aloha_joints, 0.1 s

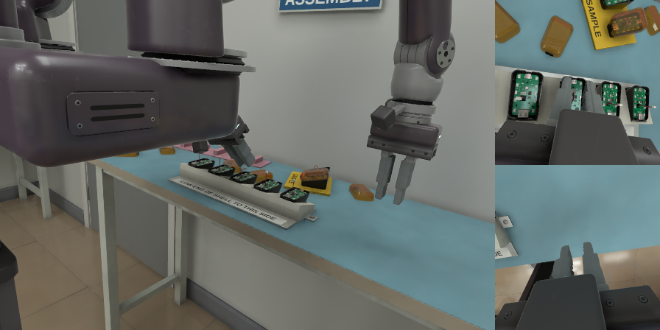R joints 26 27 36 98 1 19 -28, 372 -343 117, -1 1 -100, 1 -100 -1, 18. L joints -32 37 42 108 11 -46 21, 419 3 84, 60 -21 -77, -7 -98 21, 18. Torso joints 783. Base. Camera -181 -448 302, 77 57 -30, 61 -79 8
[-0.557, 0.650, 0.726, 1.881, 0.196, -0.809, 0.369, 0.20, 0.461, 0.476, 0.631, 1.715, 0.015, 0.326, -0.481, 0.19, 0.783, 0.000, 0.000, 0.000]

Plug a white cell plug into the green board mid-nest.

[-0.706, 0.725, 0.785, 1.833, 0.476, -1.040, 0.283, 0.20, 0.461, 0.476, 0.631, 1.714, 0.015, 0.326, -0.482, 0.19, 0.783, 0.000, 0.000, 0.000]
